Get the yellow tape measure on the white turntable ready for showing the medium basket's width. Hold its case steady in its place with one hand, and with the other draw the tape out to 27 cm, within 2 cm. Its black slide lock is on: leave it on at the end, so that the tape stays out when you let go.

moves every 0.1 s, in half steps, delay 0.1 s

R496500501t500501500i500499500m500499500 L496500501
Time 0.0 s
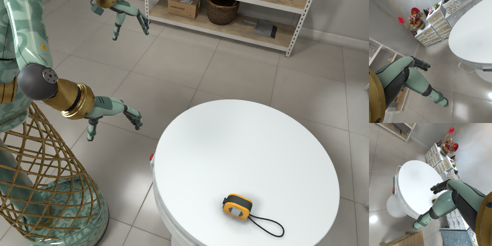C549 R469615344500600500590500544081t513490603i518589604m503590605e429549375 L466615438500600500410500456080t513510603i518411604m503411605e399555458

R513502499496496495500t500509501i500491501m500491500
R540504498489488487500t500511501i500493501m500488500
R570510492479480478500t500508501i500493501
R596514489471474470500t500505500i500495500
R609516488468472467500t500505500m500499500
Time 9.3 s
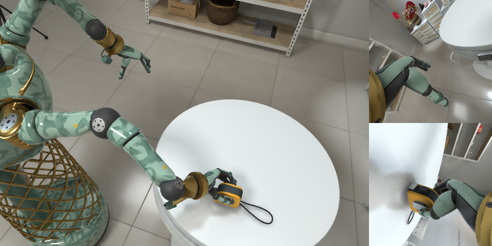C549 R541669337576560476531500595030t513516605i518559605m504559605e461619355 L466652439500600500410500456080t513510603i518411604m503411605e399592458

R439498575501462502500
R436498578501460502500t501524493
R433498582500458500500
R434498583500458500500t501526493i500484495m500490497
R434500585501458502500
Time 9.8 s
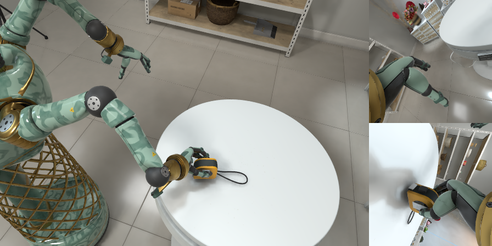C549 R524668359580560505494500600030t513516604i517559606m504559605e457611363 L466652439500600500410500456080t513510603i518411604m503411605e399592458

R437500582501458502500
R440500577500460500500
R444498571500462500500
R448498565501466502500
R456500558501472502500
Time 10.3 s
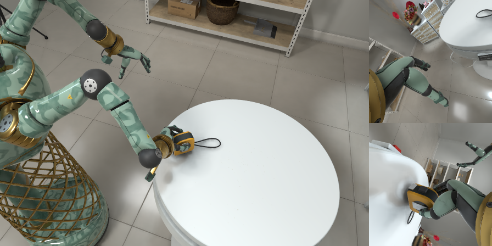C549 R508668381573560533458500591030t513516605i518558605m503559606e454607373 L466652439500600500410500456080t513510603i518411604m503411605e399592458

R464500546500476500500
R474498532500482500500
R484500519500490500500
R489506511
R493510505500498500500
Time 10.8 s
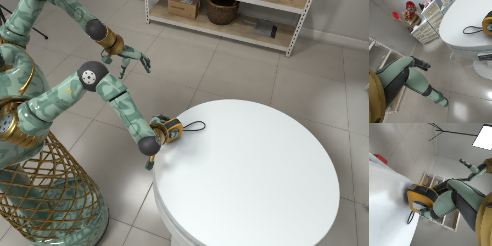C549 R500669392565560547442500581030t513516605i518558605m503559606e451607378 L466652439500600500410500456080t513510603i518411604m503411605e399592458

R496510501
R497506499t501525493
R497502499
hold
hold
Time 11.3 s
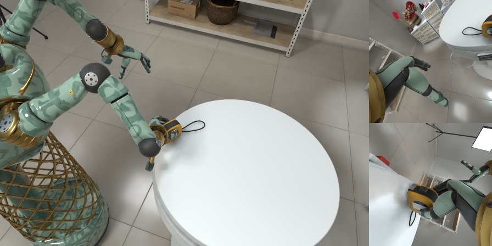C549 R499671393564560547441500581030t513516605i518558605m503559606e452608378 L466652438500600500410500456080t513510603i518411604m503411605e399592458

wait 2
R498498501
R500500500
R499500498
R497498499
hold
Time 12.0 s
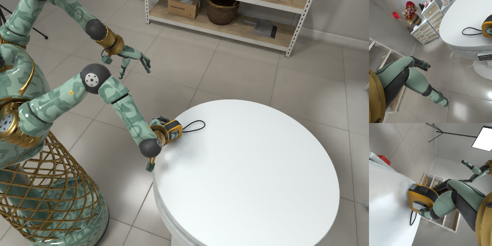C549 R500671392564560547441500581030t513516605i518558605m503559606e453608378 L466652439500600500410500456080t513510603i518411604m503411605e399592458

hold
Rt500513497i499492498m500495498
Rt501500500i500499500m500499500
Rt500499500i500502500m500502500
Rt500498500i500503500m500503500
Rt499497500i500504500m500504500
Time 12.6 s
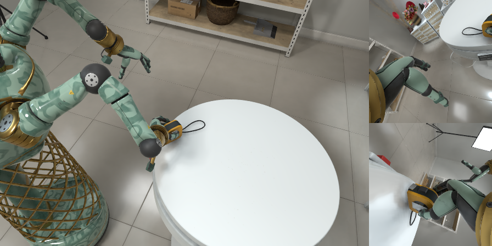C549 R500671393564560547441500581034t513513605i518560606m503560606e453608378 L466652439500600500410500456080t513510603i518411604m503411605e399592458

Rt499494500i500508500m500508500
Rt500487500i500515500m500515500
Rt500490500i500514500m500514500
hold
Rm500504499
